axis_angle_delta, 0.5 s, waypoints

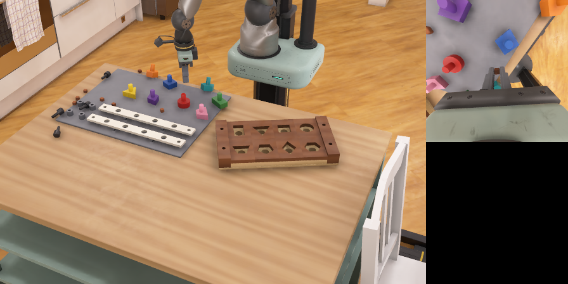R 322 -168 54, 0 0 -100, -84 -54 0, 12. Camera 1871 694 1098, -72 -35 -60, -43 90 -1

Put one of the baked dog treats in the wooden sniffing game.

position: 2.2 11.7 4.6; rotation: 0.02 0.01 1.00 20.6; gripper: 0.9
